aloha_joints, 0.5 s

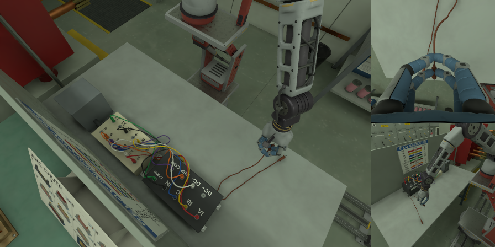R joints -62 57 89 -1 21 158, 468 603 140, 11 21 -97, -8 -97 -22, 0, tips 19 -2 146, 18 8 146, -18 11 145, -18 -6 144. Torso joints 591. Base. Camera 862 500 830, -36 -28 -89, -64 77 1
[-1.089, 0.990, 1.550, -0.009, 0.363, 2.760, 0.00, 0.019, -0.002, 0.146, 0.018, 0.008, 0.146, -0.018, 0.011, 0.145, -0.018, -0.006, 0.144, 0.591, 0.000, 0.000, 0.000]

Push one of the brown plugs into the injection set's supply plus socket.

[-0.965, 0.852, 1.821, 0.047, -0.108, 2.408, 0.00, 0.019, 0.032, 0.121, 0.018, -0.037, 0.109, -0.018, -0.031, 0.114, -0.018, 0.033, 0.112, 0.591, 0.000, 0.000, 0.000]
